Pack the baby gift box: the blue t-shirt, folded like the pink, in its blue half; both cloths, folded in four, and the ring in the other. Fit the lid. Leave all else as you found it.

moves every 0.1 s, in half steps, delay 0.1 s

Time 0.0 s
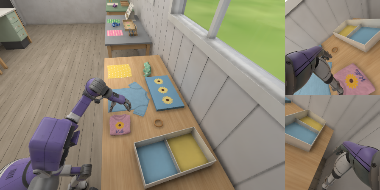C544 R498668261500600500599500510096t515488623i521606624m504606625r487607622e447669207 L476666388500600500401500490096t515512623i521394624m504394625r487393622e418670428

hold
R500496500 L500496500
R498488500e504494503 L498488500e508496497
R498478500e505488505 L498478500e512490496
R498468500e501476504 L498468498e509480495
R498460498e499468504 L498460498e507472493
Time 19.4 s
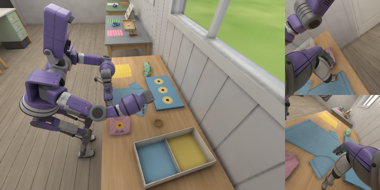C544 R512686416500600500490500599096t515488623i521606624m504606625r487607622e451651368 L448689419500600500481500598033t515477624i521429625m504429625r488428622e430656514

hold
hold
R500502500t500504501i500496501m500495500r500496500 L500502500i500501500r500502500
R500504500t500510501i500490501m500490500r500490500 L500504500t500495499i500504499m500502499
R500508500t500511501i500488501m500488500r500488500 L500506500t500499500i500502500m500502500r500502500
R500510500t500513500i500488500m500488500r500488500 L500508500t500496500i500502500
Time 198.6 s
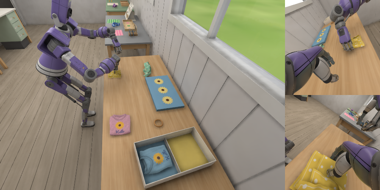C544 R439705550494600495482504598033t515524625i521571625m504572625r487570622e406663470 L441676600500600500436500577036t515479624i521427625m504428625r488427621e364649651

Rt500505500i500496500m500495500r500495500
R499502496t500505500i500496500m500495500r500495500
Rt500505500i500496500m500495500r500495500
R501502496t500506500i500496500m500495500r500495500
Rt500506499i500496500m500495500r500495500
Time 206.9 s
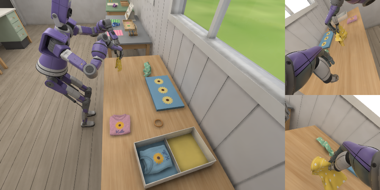C544 R458654534508600503595491531000t514537626i521553626m504552627r487547622e414646462 L437654592500600500430500571036t515479624i521427625m504428625r488427621e372642650

hold
hold
hold
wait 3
B500499500
B500497500
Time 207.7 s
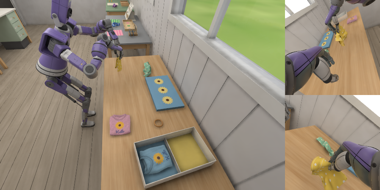C544 R458654534508600503595491531000t514537626i521553626m504552627r487547622e414646462 L437654592500600500430500571036t515479624i521427625m504428625r488427621e372642650

B501495500
B501494500
B502492500
B502490500
B502488500
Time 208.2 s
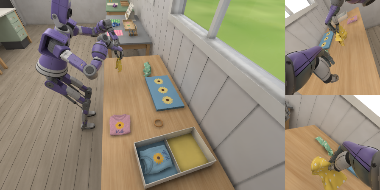C544 R459654531508600503595491531000t514537626i521553626m504552627r487547622e415646459 L438654589500600500430500571036t515479624i521427625m504428625r488427621e372642648

B502486500
B503484500
B503482500
B503481500
B503480500
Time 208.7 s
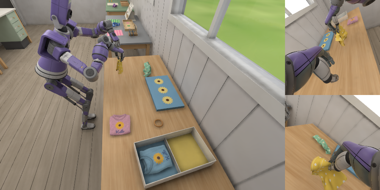C544 R462654523508600503595491531000t514537626i521553626m504552627r487547622e417646452 L441654581500600500430500571036t515479624i521427625m504428625r488427621e375642640

B504478500
B504477500
B504475500
B504474500
B505472500
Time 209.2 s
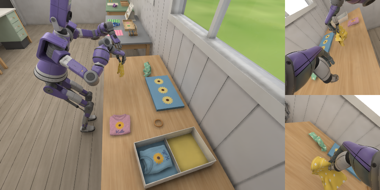C544 R466654511508600503595491531000t514537626i521553626m504552627r487547622e422646441 L446654569500600500430500571036t515479624i521427625m504428625r488427621e379642629

B505470500
B505469501
B505468501
B506467500
B506466500
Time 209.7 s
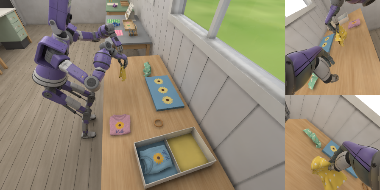C544 R471654496508600503595491531000t514537626i521553626m504552627r487547622e427646426 L451654554500600500430500571036t515479624i521427625m504428625r488427621e384642614

B506465500
B506464500
B506463500
B506462500
B507461500
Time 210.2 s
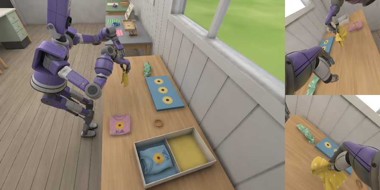C544 R478654478508600503595491531000t514537626i521553626m504552627r487547622e434646408 L458654535500600500430500571036t515479624i521427625m504428625r488427621e391642596

B507461500
B507460500
B507460500
B507459500
B507459500
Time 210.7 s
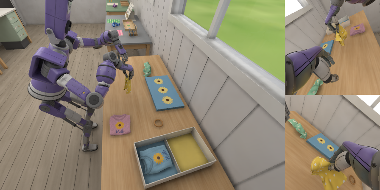C544 R485654458508600503595491531000t514537626i521553626m504552627r487547622e441646387 L465654515500600500430500571036t515479624i521427625m504428625r488427621e398642575

B507459500
B507459501
B507458501
B507458500
B507458500
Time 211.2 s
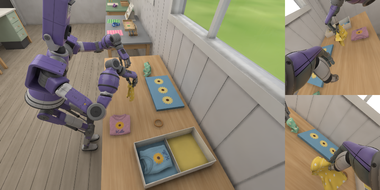C544 R493654437508600503595491531000t514537626i521553626m504552627r487547622e449646367 L473654494500600500430500571036t515479624i521427625m504428625r488427621e406642555

B507458500
B507459500
B507459500
B507459500
B507460500
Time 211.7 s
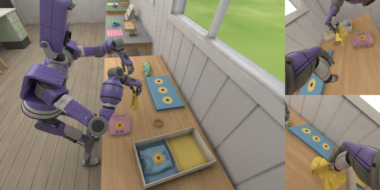C544 R501654416508600503595491531000t514537626i521553626m504552627r487547622e457646345 L480654473500600500430500571036t515479624i521427625m504428625r488427621e414642533

B507459500
B506461500
B506462500
B506462500
B507463500
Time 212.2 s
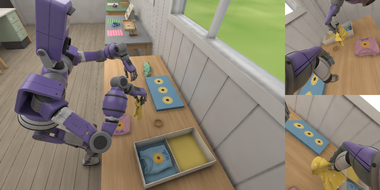C544 R508654396508600503595491531000t514537626i521553626m504552627r487547622e464646325 L488654453500600500430500571036t515479624i521427625m504428625r488427621e421642513

B506464501
B506465501
B506466500
B506468500
B505468500
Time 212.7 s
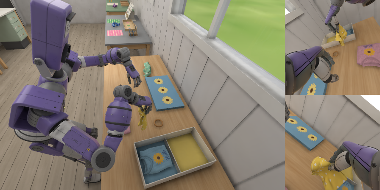C544 R515654378508600503595491531000t514537626i521553626m504552627r487547622e471646307 L494654435500600500429500571036t515479624i521427625m504428625r488427621e427642495

R500500500 B505470500
B505471500
B505473500
B504474500
B504475500
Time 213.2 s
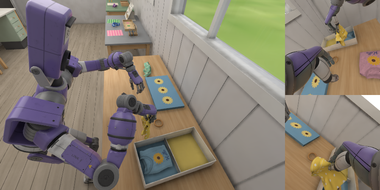C544 R520654363508600503595491531000t514537626i521553626m504552627r487547622e476646292 L500654420500600500429500571036t515479624i521427625m504428625r488427621e433642480

B504477500
B504478500
B503480500
B503481500
B503483500
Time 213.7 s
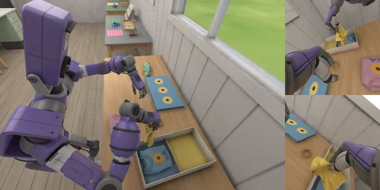C544 R524654352508600503595491531000t514537626i521553626m504552627r487547622e480646281 L504654409500600500429500571036t515479624i521427625m504428625r488427621e437642469

B502486500
B502487500
B502489500
B502490500
B501492500
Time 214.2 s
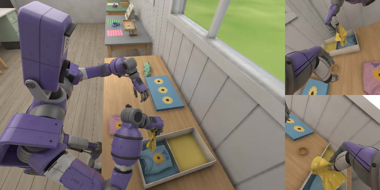C544 R527654345508600503595491531000t514537626i521553626m504552627r487547622e483646273 L506654402500600500429500571036t515479624i521427625m504428625r488427621e440642461

B501494500
B501497500
B500498500
hold
hold
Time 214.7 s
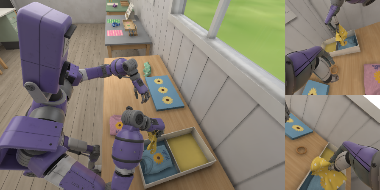C544 R527654343508600503595491531000t514537626i521553626m504552627r487547622e484646271 L507654400500600500429500571036t515479624i521427625m504428625r488427621e441642459

hold
hold
hold
hold
hold
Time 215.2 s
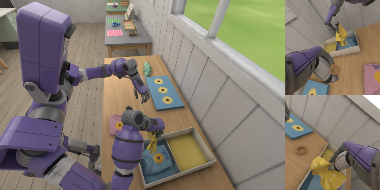C544 R527654343508600503595491531000t514537626i521553626m504552627r487547622e484646271 L507654400500600500429500571036t515479624i521427625m504428625r488427621e441642458

hold
hold
hold
hold
hold
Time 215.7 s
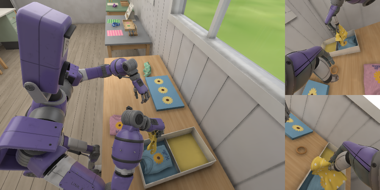C544 R527654343508600503595491531000t514537626i521553626m504552627r487547622e484646271 L507654400500600500429500571036t515479624i521427625m504428625r488427621e441642458

hold
hold
R506500499 L504500499
R514500500 L510500499
R522500501 L516502498
R529500502 L520502499
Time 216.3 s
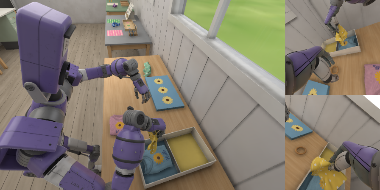C544 R529654343508600503595491531000t514537626i521553626m504552627r487547622e484646271 L508654400500600500430500571036t515479624i521427625m504428625r488427621e442642458

R536502501500500502500 L528502498500502500500
R545502502 L532502496
R551502501498502502500 L536502495
R553502501 L538502497
R555504501 L540502497500502500500
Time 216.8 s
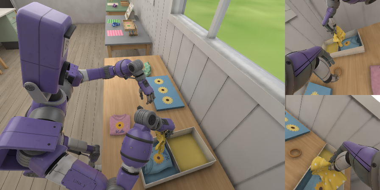C544 R540654343506600502595493531000t514537626i521553626m504552627r487547622e486645274 L516655399500600500430500572036t515479624i521427625m504428625r488427621e447642454

R555506501500502500500 L538502495
R553508501 L536502495
R553508501500502502500 L538502497
R553510501 L538502497
R551514501500500502500 L540502497500502498500
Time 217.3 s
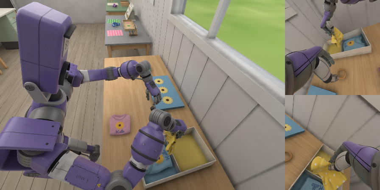C544 R555656343504600502595495530000t514537626i521553626m504552627r487547622e489642279 L526655398500600500431500572036t515479624i521427625m504428625r488427621e454641449

R548518500498500502500 L538502497
R546524500498502502500 L538502495
R538536499498502502500 L538502497
R528544498 L540502497500502500500
R520548499498500502500 L538502495
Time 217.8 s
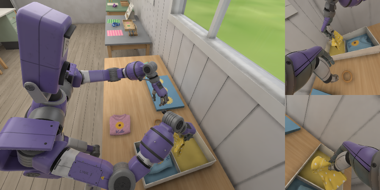C544 R566663343501600500596499529000t514537626i521553626m504552627r487547622e492641286 L537656397500600500432500573036t515479624i521427625m504428625r488427621e460639443

R514550500 L538502495
R510550499498500502500 L536502497
R506546499499500504500e496508503 L534502498502502500500
R504542501 L530502496
R502532500500500502500 L524500497
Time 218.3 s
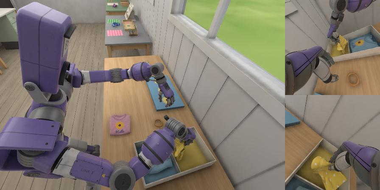C544 R569676343498600499596502529000t514537626i521553626m504552627r487547622e491644289 L546656396499600500433500574036t515479624i521427625m504428625r488427621e466635436

R500526500500500502500 L516500498
R500516500 L510500501
R500508502 L506500499
hold
R500500500
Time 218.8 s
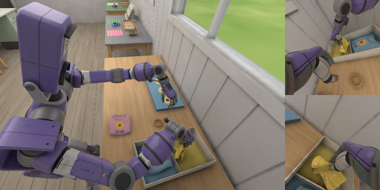C544 R569681343497600499596503529000t514537626i521553626m504552627r487547622e490645289 L550656395500600500433500574036t515479624i521427625m504428625r488427621e469633433

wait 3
R500498500
R500496500 L500498500
Re506506499 Le503504504
Re510514497 L500498500e507512505
Re512522496 Le509518505
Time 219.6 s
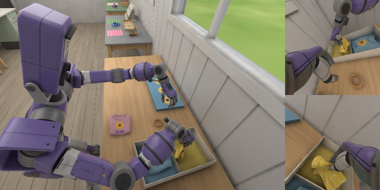C544 R569681343497600499596503529000t514537626i521553626m504552627r487547622e491646289 L550656396500600500433500574036t515479624i521427625m504428625r488427621e469633433

Re512522498 Le511518505
Re512524500 Le510520503
Re512524500 Le510522503
R500500500500500502500e512522500 Le510520501
Re512520500 Le510518501
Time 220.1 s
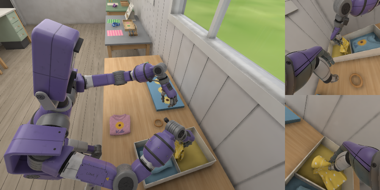C544 R569681343497600499596503529000t514537626i521553626m504552627r487547622e493652288 L550656396500600500433500574036t515479624i521427625m504428625r488427621e472638434

Re508518501 L500500500e508514501
R500500500e506514501 L500502500e504512501
Re504508501 L500502500e504508499
hold
hold
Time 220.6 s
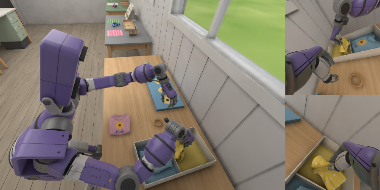C544 R569681343497600499596504529000t514537626i521553626m504552627r487547622e496657288 L550656396500600500433500574036t515479624i521427625m504428625r488427621e474642434

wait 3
L500500500
hold
R504502499
R506504501
R510506501498500500500
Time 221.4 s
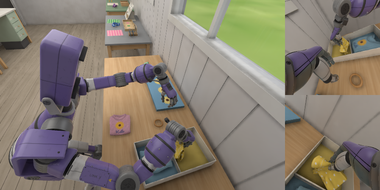C544 R570681343496600499596504529000t514537626i521553626m504552627r487547622e496657289 L550656396500600500433500574036t515479624i521427625m504428625r488427621e474642434

R514508502498500502500
R521508503
R525510503500500502500
R525512503498500502500
R525514503
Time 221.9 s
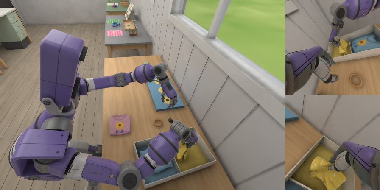C544 R575683344494600498595506529000t514537626i521553626m504552627r487547622e497655293 L550656396500600500433500574036t515479624i521427625m504428625r488427621e474642434

R524514501
R524516501500500498500
R524516501
R525516503501500496500
R524516501
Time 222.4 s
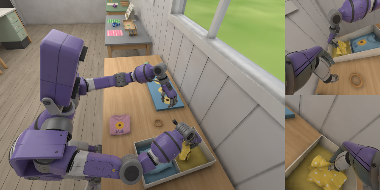C544 R581687344494600498595506529000t514537626i521553626m504552627r487547622e498652299 L550656396500600500433500574036t515479624i521427625m504428625r488427621e474642434

R522518501
R522518501501500496500
R520518501
R520520501501500494500
R520520501503500490500
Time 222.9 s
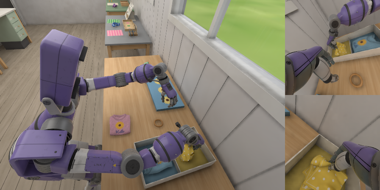C544 R587692344497600499596503529000t514537626i521553626m504552627r487547622e499651304 L550656396500600500433500574036t515479624i521427625m504428625r488427621e474642434

R518522500503500490500
R516520498503500492500
R512518500501500494500
R510516501501502494500
R508512501501502494500
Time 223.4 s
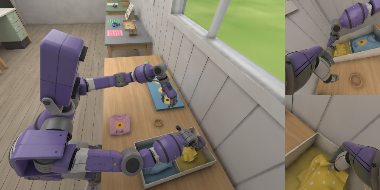C544 R592697345505600501595495529000t514537626i521553626m504552627r487547622e498652306 L550656396500600500433500574036t515479624i521427625m504428625r488427621e474642434

R506508499501500496500
hold
hold
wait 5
R502500500
R502502500502500500500
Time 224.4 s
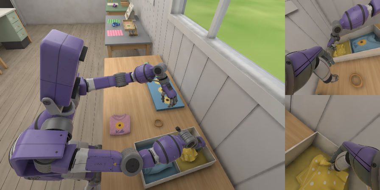C544 R593699344507600502595493529000t514537626i521553626m504552627r487547622e498653306 L550656396500600500433500574036t515479624i521427625m504428625r488427621e474642434

R500502502504500499500
R500504500506500499500
R500504500508498499500
R500504498508498499500
R502504500508500497500
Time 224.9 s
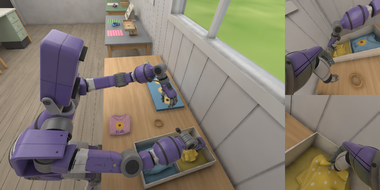C544 R593699345508600507595491529000t514537626i521553626m504552627r487547622e498654305 L550656396500600500433500574036t515479624i521427625m504428625r488427621e474642434

R502504500508500497500
R500506500508498499500
R500506500508498499500
R502504500510500497500
R502504500510500497500
